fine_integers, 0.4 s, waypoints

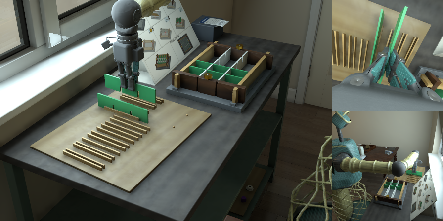R 828 -52 101, 1 0 -100, -49 -87 -1, 4. Camera 633 1177 754, 5 -85 -52, -100 -6 0
82823,-5246,10056,-30342,7870,-119,408

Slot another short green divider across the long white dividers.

76694,-9885,15326,-30405,7734,-137,1
